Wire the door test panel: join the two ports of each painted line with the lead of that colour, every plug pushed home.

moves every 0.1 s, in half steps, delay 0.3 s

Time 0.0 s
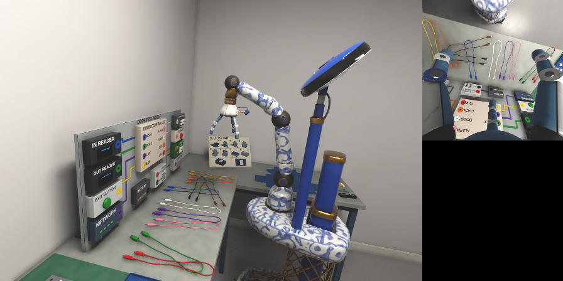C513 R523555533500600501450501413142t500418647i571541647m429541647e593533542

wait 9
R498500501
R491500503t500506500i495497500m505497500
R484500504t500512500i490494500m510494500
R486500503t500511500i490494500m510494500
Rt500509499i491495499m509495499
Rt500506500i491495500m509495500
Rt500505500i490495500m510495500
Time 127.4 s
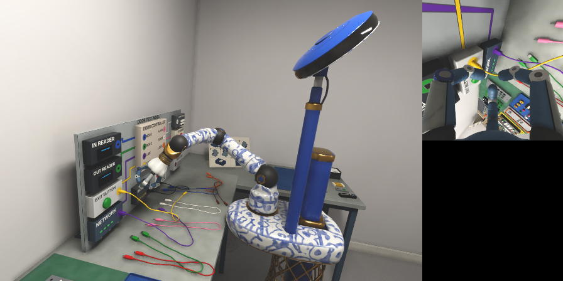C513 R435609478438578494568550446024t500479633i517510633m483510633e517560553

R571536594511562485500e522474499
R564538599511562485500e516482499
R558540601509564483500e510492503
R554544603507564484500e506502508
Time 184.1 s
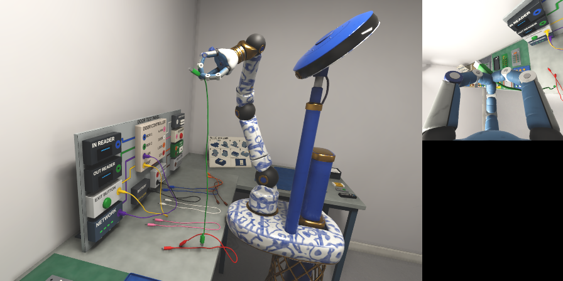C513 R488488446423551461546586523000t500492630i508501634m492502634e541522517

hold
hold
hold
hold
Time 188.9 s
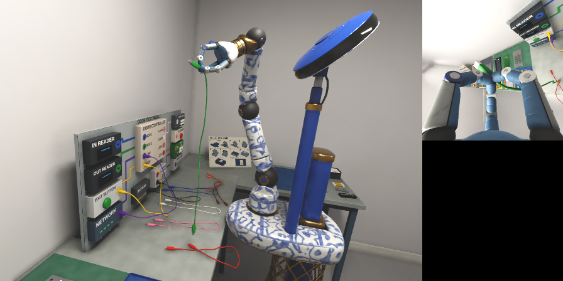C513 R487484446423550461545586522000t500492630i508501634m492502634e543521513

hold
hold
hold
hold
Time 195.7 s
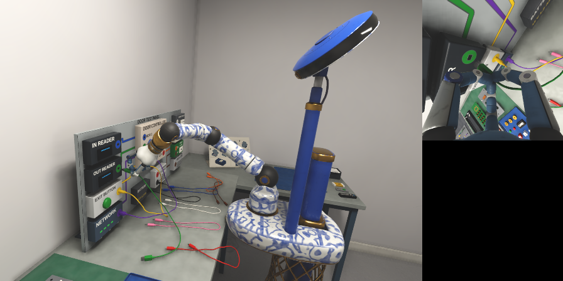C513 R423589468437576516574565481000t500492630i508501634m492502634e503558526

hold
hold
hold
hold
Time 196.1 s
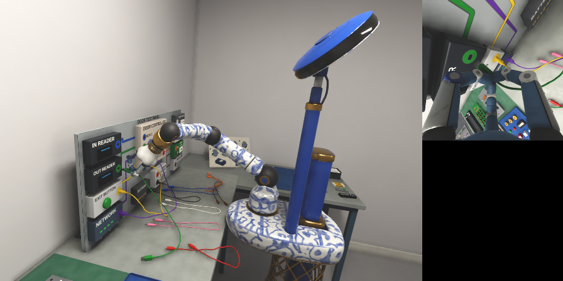C513 R423589468437576516573565481000t500492630i508501634m492502634e503558526

hold
hold
hold
hold
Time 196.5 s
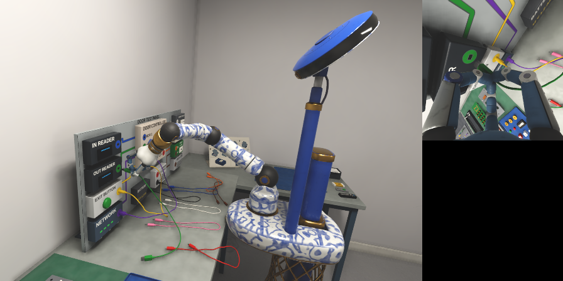C513 R423589468437576516573565481000t500492630i508501634m492502634e503558526

R494496502500500496500
R488492507497498490500
R486490507495498486500
R484490507495498486500
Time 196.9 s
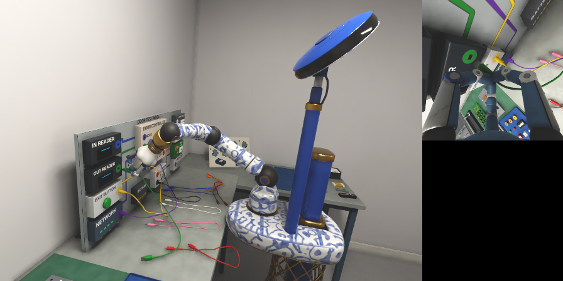C513 R423589468437576516574565481000t500492630i508501634m492502634e503558526

R486494505
R490500503500500498500
R494502500
R494504498
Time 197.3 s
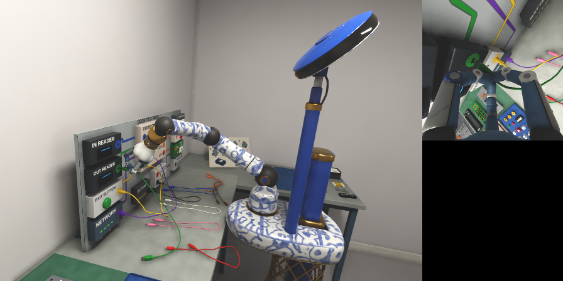C513 R420587469444582513580557480000t500492630i508501634m492502634e502559523

R492506498
R492506498
R492500500
R492496502t500512491
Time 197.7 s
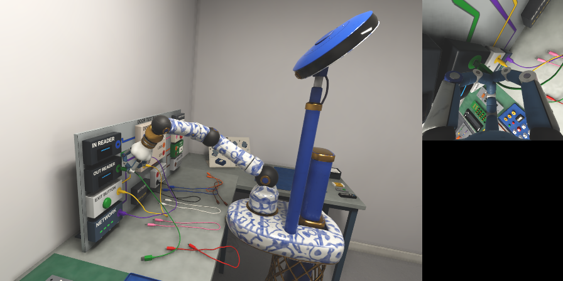C513 R418588469445582513580557480000t500492630i508501634m492502634e501560522

hold
hold
hold
Rt500512491
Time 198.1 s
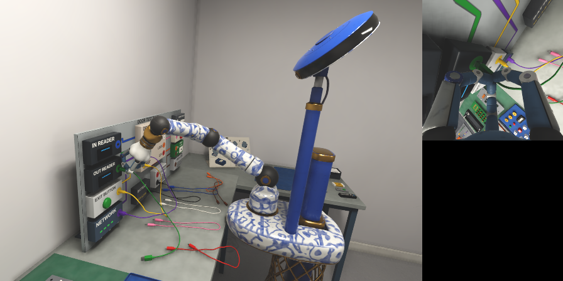C513 R417588469445582513580557480000t500493630i508502634m492502634e501560521

R494500502
R490498505
R484496507
R480496509
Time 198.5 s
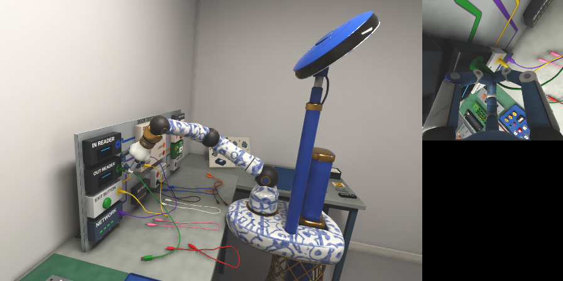C513 R417588469445582513580557480000t500493630i508502635m492503634e501560521

R478498507
R474500509
R470502510i475486475m525486475
R470504510i474485475
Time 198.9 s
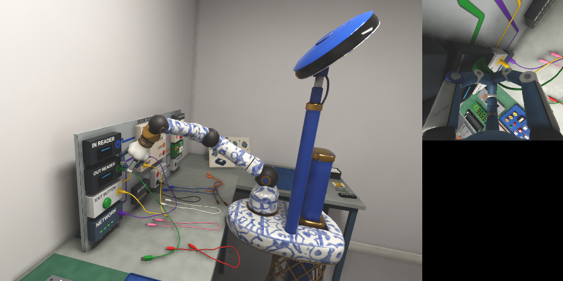C513 R416587469445582513580557480000t500494630i508504635m492504635e500560520

R474508505t500510491
hold
R480502507
R482500509m525484475
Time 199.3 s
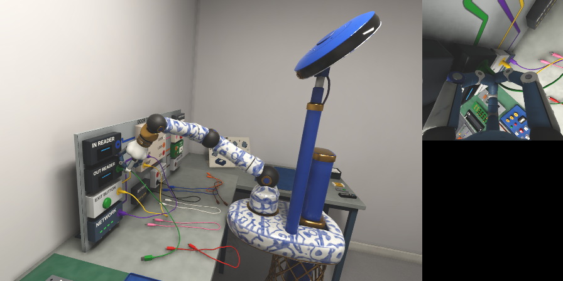C513 R414587470445583513580556480000t500496630i508506635m492506635e500560519

hold
hold
hold
hold
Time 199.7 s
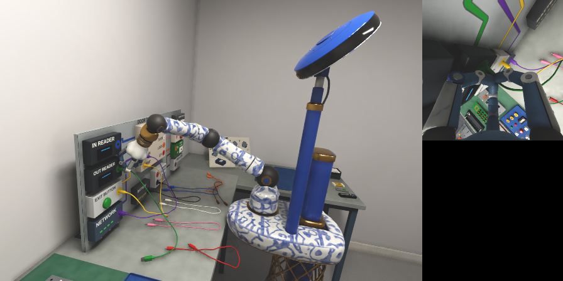C513 R414587470445583513580556480000t500496630i508506635m492506635e500560519

hold
hold
hold
hold
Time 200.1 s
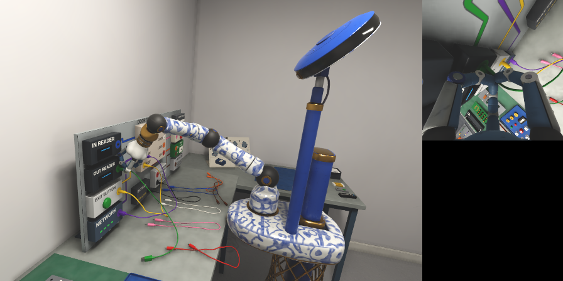C513 R414587470445583513580556480000t500496630i508506635m492506635e500560519

hold
hold
hold
hold
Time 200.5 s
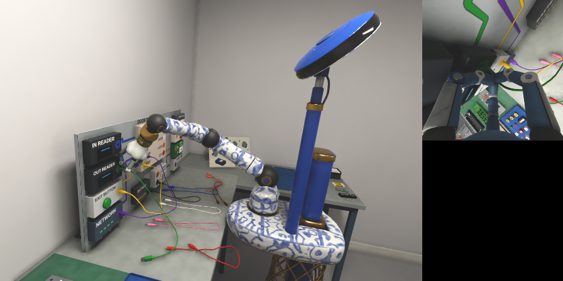C513 R414587470445583513580556480000t500496630i508506635m492506635e500560519

R492498502t500509492i475484476m524485476
R500496500t500502496i484489485m516490485
R504490500t500492500i499499494m500499494
R508484498t500486502i508504497m491504497
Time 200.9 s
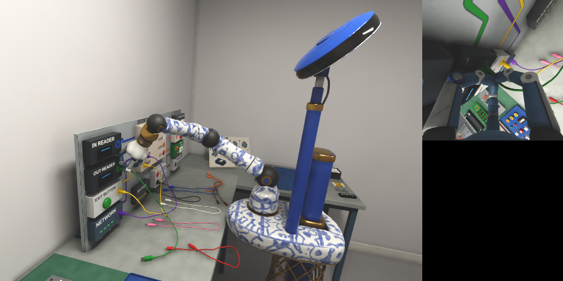C513 R414587470445582513580557480000t500496630i508505635m492505635e500560519

R516470495i509506498m490506498
R532464492i509505500
R559478483500496498500t500497501i504503501m496502501e513484519
R589496471500492498500i501501500e516488533
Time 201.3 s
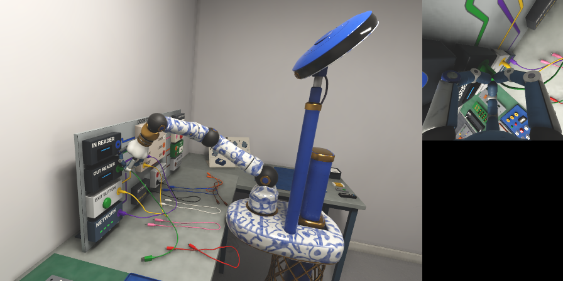C513 R416584469445582513580557480015t500484631i513507632m487507632e501558519

R602520460500486498500m501500500e516494539
R602544454500484498500e510502534
R593562451500482496500e501510524
R585572449500480496500e493518514
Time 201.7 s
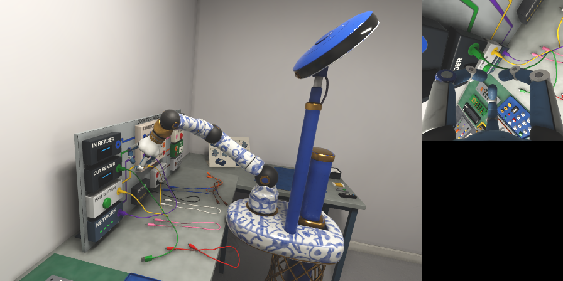C513 R433583463444582510581557485023t500481632i517510632m483510633e505555526

R579580448500480496500e486524505
R575586448500478496500e484526497
R567592446500478494500e479530491
R561594447500478494500e475536483
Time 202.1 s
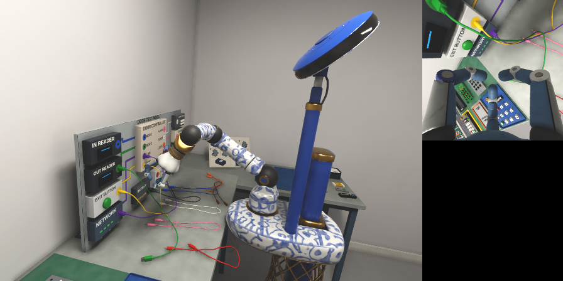C513 R452598452443582503582557496023t500481632i517510632m483510632e504558529

R553600449500478496500e475538477
R545604451500480498500e472544471
R530608454500482498500e470554470
R512610461500482496500e473560475
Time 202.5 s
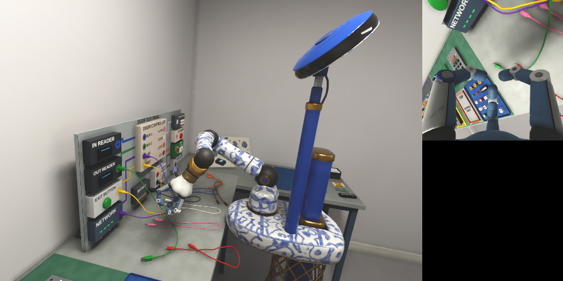C513 R465619441446584494583555510023t500481632i517510632m483510632e499565526

R483596477500484498500
R458574494500488498500
R456546504
R466522506498498500500
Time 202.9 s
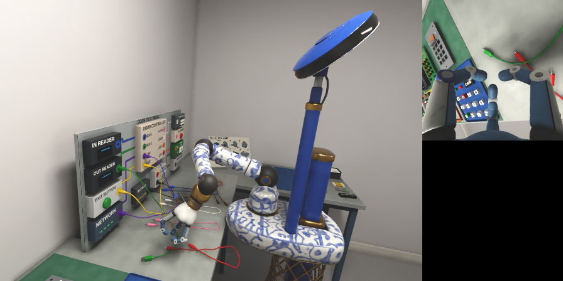C513 R467641432448585488582553521023t500481632i517510632m483510632e493576520

R482506505
hold
R498498502
hold
